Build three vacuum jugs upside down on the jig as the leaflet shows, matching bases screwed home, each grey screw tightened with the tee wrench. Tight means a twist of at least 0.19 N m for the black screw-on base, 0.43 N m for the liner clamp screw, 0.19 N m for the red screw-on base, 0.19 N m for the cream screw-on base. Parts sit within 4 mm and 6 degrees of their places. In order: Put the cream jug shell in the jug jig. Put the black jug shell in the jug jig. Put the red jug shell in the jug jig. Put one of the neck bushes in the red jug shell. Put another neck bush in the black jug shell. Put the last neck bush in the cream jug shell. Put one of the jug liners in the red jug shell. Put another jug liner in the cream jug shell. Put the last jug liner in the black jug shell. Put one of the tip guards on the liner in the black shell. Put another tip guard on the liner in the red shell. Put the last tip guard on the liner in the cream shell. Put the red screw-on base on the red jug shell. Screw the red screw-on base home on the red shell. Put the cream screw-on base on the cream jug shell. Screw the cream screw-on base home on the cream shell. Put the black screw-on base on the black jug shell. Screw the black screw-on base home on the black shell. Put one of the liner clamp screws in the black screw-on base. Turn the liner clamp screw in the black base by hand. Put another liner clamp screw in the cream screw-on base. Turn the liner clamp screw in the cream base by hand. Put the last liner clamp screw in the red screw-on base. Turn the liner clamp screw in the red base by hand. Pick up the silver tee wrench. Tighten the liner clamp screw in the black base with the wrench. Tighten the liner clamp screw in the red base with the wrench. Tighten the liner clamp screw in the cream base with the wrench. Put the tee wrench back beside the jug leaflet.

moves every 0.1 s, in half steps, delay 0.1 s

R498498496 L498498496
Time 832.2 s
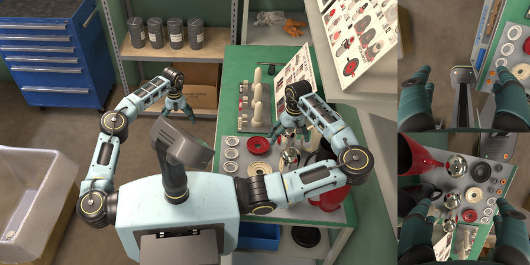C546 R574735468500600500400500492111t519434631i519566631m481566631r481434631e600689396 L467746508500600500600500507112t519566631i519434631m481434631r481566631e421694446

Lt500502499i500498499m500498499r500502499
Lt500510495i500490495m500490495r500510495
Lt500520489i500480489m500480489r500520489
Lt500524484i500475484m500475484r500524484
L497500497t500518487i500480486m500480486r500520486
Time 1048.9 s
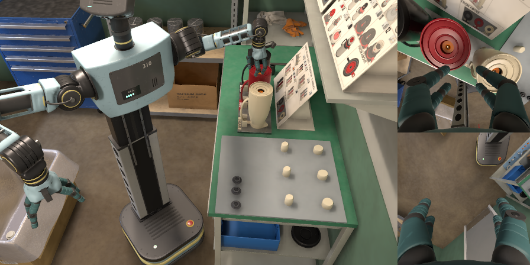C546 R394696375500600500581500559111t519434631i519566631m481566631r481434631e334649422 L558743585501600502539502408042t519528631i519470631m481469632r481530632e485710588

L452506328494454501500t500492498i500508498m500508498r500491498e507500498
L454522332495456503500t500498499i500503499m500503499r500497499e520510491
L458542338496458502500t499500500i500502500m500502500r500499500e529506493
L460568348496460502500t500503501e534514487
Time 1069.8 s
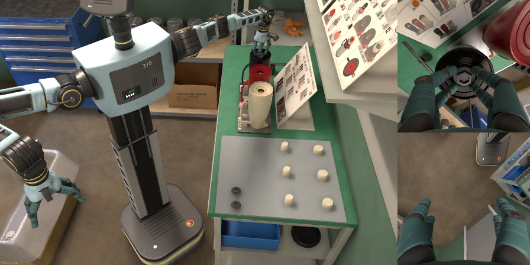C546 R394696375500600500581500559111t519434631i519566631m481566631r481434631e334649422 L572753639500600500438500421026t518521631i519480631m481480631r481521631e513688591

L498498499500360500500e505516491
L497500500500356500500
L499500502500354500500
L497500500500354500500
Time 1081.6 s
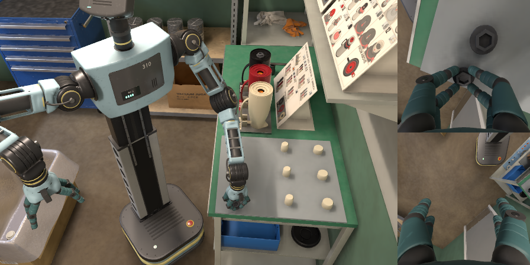C546 R393696374500600501581499559111t519434631i519566631m481566631r481434631e334650422 L526810444500600500594500533014t519515630i519485630m481485630r481515630e516726514

L503474505t499494498i500511496m500511496r500489496
L515448520500492500500t499493497i500512495m500512495r500488495
L536422545500478500500
L558408577500460500500
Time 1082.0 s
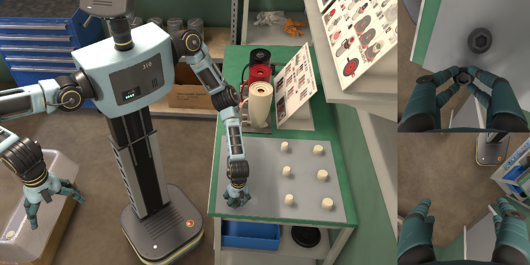C546 R393696374500600501581499559111t519434631i519566631m481566631r481434631e334650422 L527805445500600500594500535013t519514630i519485630m481485630r481515630e517725516

L574404602500446500500
L581408619502436501500
L585412627502432501500
L582414630502430501500
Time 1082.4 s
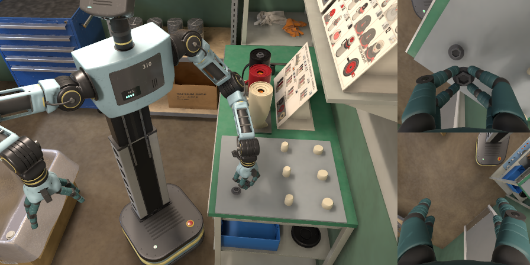C546 R394696375500600501581499559111t519434631i519566631m481566631r481434631e334650422 L539790461500600500579500561013t519514630i519485630m481485630r481515630e525722533

L575416635502430501500
L567416638502430501500
L561416643502430501500e513418622
L557414645502428501500e506404619
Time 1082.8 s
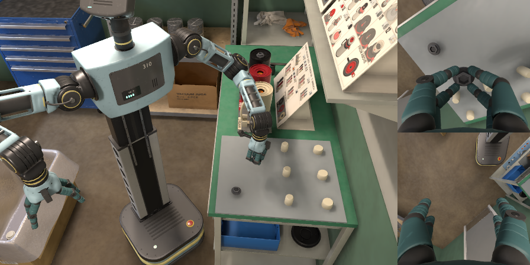C546 R394696375500600501581499559111t519434631i519566631m481566631r481434631e334650422 L551777482500600499550501586013t519514630i519485630m481485630r481515630e530713553

L555414644502428501500e494402614
L549414642502430501500e470426602
L542414641503430500500e439466592
L532412646503430500500
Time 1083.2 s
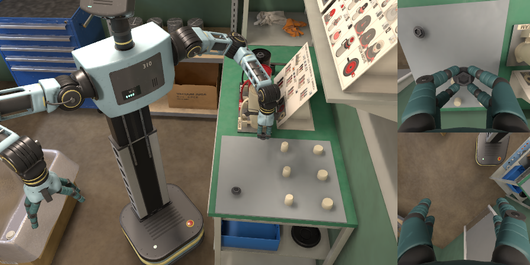C546 R394696375500600501581499559111t519434631i519566631m481566631r481434631e334650422 L559763505499600498513502599013t519514630i519485630m481485630r481515630e529699572

L525414655503428500500
L518416660506428499500
L515418660506426499500
L511428662504426501500
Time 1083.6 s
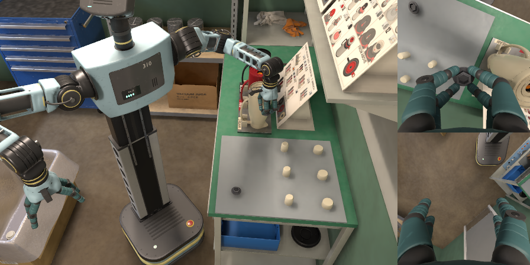C546 R394696375500600501581499559111t519434631i519566631m481566631r481434631e334650422 L564750528500600498475502597013t519514630i519485630m481485630r481515630e514701584

L506446666504426501500
L498476659504430501500
L491514643504438501500
L488536615504450501500
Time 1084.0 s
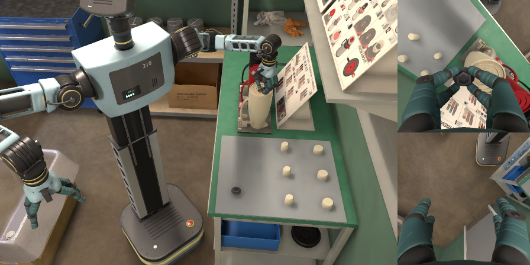C546 R394696375500600501581499559111t519434631i519566631m481566631r481434631e334650422 L565742553500600499439501579013t519514630i519485630m481485630r481515630e501704589

L489540582503464500500
L494530552503478500500
hold
hold
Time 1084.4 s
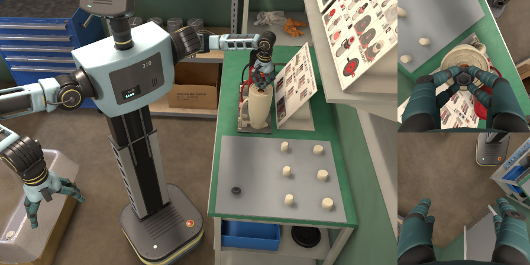C546 R393696375500600500581500559111t519434631i519566631m481566631r481434631e334650422 L564747566500600500425500566013t519514630i519485630m481485630r481515630e492706590

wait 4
L497500500
hold
hold
hold
L498510499
